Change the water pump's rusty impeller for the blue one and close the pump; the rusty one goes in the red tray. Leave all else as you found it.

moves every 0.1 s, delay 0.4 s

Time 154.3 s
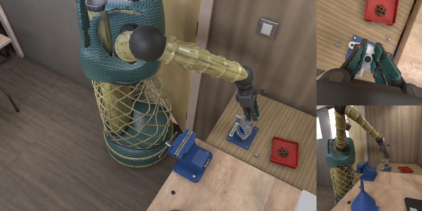C550 R610758447536592481454500411018e494639427

hold
R501500502
R501502502
R501503501
R500504500
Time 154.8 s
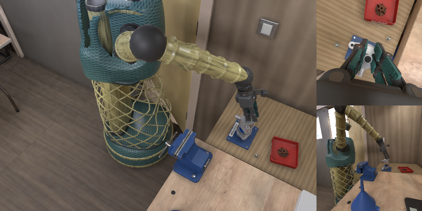C550 R610759447536592481454500411018e494639427

R499505500
R499505501e501505497
R500505501e502505497
R500505501
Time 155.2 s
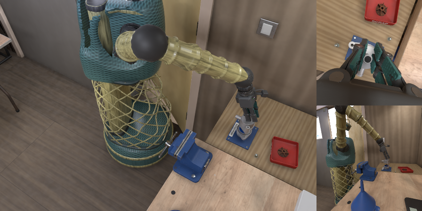C550 R611760447536592481454500411018e496639427

R500504501
R500504501
R499505501
R499505501
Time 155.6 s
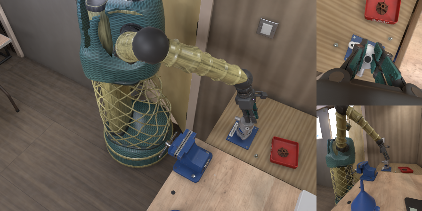C550 R611763447536592481454500411018e497641426

R500505501
R500505501
R500505501
R500504500
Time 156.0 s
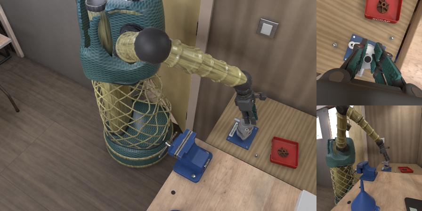C550 R611766447536591481454500411018e498641426

R499504500
R499504501
R500505501
R500504501
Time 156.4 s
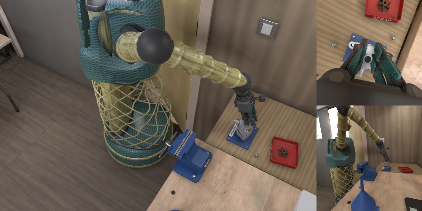C550 R611768447536592481454500411018e500642426

R500503501
R499502501
hold
hold
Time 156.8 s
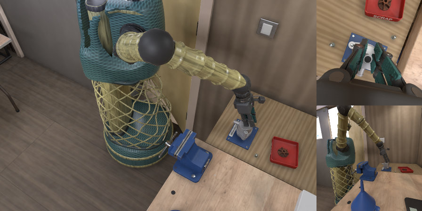C550 R611770447536591481454500411018e501642426

R500499501
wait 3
R500500500500500500510
R500501500500499500500
hold
R500498501
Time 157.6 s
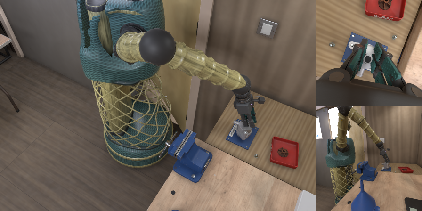C550 R611771447536591481454500411018e501642426

R500486501
R500474500e485492501
R501469496501500502500e483495498
R502474491502499505500e487501496
